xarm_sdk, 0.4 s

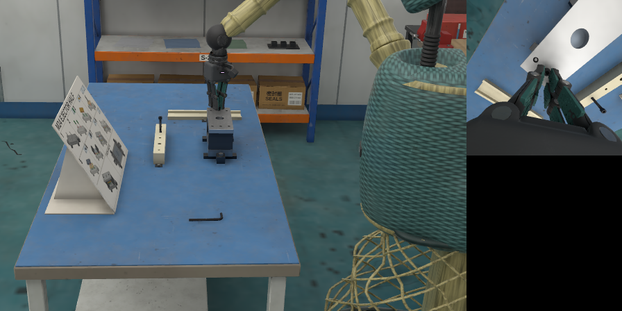R 685 -322 135, 1 0 -100, 76 65 1, 11. Base. Camera 319 1801 922, 13 -90 -42, -99 -16 3
arm.set_servo_cartesian([684.9, -321.6, 134.6, 179.5, 0.2, 130.7])
arm.set_gripper_position(84)
base.move(0.0, 0.0, 0.0)

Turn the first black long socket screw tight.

arm.set_servo_cartesian([670.8, -324.2, 134.0, 179.5, 0.0, 77.7])
arm.set_gripper_position(0)
base.move(0.0, 0.1, 0.0)
